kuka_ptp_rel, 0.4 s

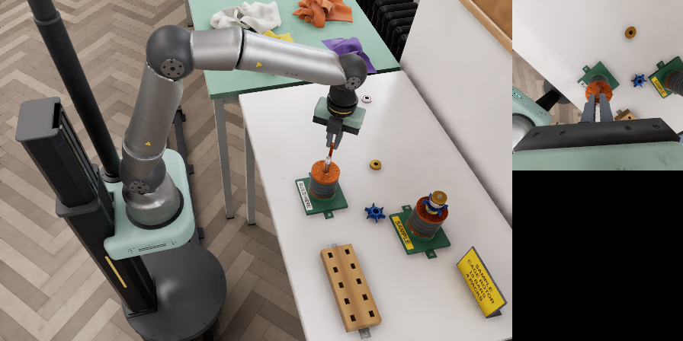R joints 13 15 5 94 -1 72 120, 523 -69 196, 0 0 -100, 80 -60 0, 7. Torso joints 440. Base. Camera 176 -701 976, 14 60 -79, 97 -23 0

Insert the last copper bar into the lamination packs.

PTP_REL {A1 -0.06, A2 0.30, A3 -0.07, A4 0.75, A5 -0.02, A6 -1.05, A7 0.01}
GRIP(0.1)
